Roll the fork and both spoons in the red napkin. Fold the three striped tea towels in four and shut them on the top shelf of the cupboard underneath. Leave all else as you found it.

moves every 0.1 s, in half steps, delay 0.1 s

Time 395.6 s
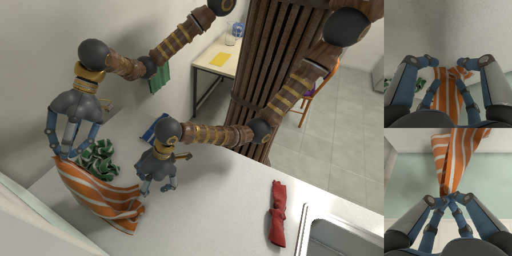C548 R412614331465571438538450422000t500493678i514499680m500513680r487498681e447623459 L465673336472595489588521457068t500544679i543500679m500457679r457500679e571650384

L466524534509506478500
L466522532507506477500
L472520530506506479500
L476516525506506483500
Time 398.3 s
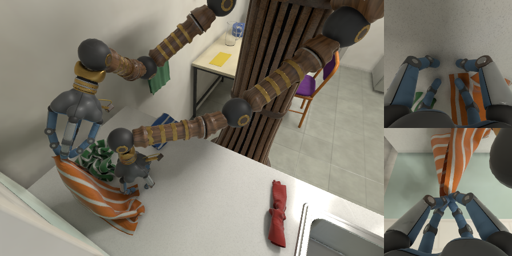C548 R412614331466571438538450422000t500493678i514499680m500513680r487498681e447623459 L445692346500600499587500451059t500539679i540500678m500460678r462501678e544622382

L501502496t500495500i496500500m500504500r504499501
L502502494t500495500i494500500m500506500r504499500
L502502494t500495500i494500500m500506500r505499500
L503502497t500495500i495500500m500505500
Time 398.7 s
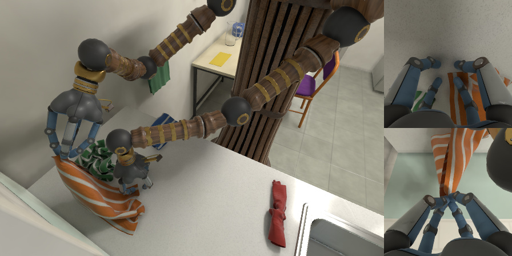C548 R412614331465571438538450422000t500493678i514499680m500513680r487498681e447623459 L444692345500600500587500451050t500534679i537500679m500464679r467501679e543620382

L503502497t500495500i494500500m499506500r504500501
L504502495t500495500i494500500m499506500r504500501
L502502494t500495500i495500500m499505500r504500501
L502502494t500495500i494500500m500506500r504500501
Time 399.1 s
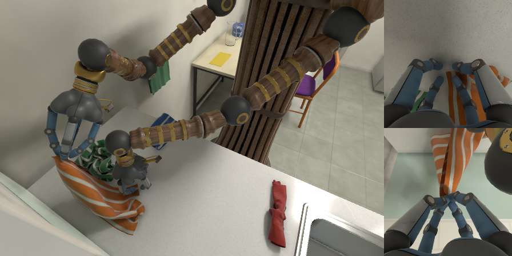C548 R412614331466571438538450422000t500493678i514499680m500513680r487498681e447623459 L443692344500600500587500451036t500527679i529500679m500471679r473500678e542619381

L503502497t500495500i494500500m500506500r504500501
L503502497t500495500i494500500m500505500r504500501
L504502495t500495500i494500500m500506500r505500500
L504502495t500495500i494500500m500506500r505500500
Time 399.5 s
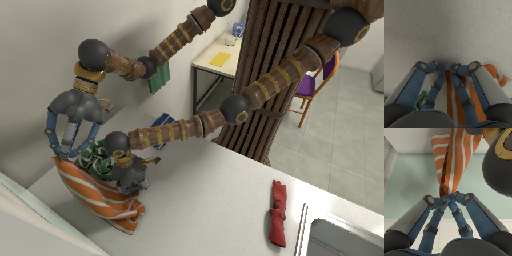C548 R412614331466571438538450422000t500493678i514499680m500513680r487498681e447623459 L443692343500600500587500451025t500522679i524500679m500477679r478500679e541617381

L503502497t500495500i494500500m500506500r504500501
L503502497t500495500i494500500m500506500r504500501
L504502495t500495500i494500500m500506500r504500501
L504504495t500494500i494500499m499507499r505500500
